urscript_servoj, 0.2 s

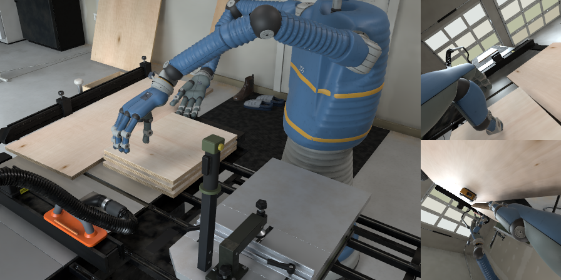R joints 89 52 46 101 61 -50 15, 663 -142 169, 32 67 67, 21 64 -74, 45, tips 92 165 118, 47 228 154, 8 245 163, -31 231 155. L joints 116 14 34 78 -108 -57 114, 909 298 119, 19 13 -97, -75 -63 -23, 110, tips 27 -6 198, 37 -143 200, 7 -143 200, -22 -143 194. Torso joints 294. Camera 841 1773 962, -14 -85 -50, -99 15 1
servoj([1.5511, 0.9071, 0.7988, 1.7687, 1.0660, -0.8783, 0.2673]) # right
rq_move(179) # right
set_thumb([0.092, 0.165, 0.118]) # right
set_index([0.047, 0.228, 0.154]) # right
set_middle([0.008, 0.245, 0.163]) # right
set_ring([-0.031, 0.231, 0.155]) # right
servoj([2.0247, 0.2476, 0.5918, 1.3614, -1.8911, -1.0031, 1.9833]) # left
rq_move(72) # left
set_thumb([0.027, -0.006, 0.198]) # left
set_index([0.037, -0.143, 0.200]) # left
set_middle([0.007, -0.143, 0.200]) # left
set_ring([-0.022, -0.143, 0.194]) # left
set_torso([0.294])

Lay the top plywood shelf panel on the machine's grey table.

servoj([1.5475, 0.9035, 0.7994, 1.7654, 1.0679, -0.8786, 0.2663]) # right
set_middle([0.008, 0.245, 0.162]) # right
set_ring([-0.031, 0.231, 0.156]) # right
servoj([1.9993, 0.2441, 0.5906, 1.2879, -1.8190, -1.0480, 1.9419]) # left
set_ring([-0.023, -0.143, 0.194]) # left
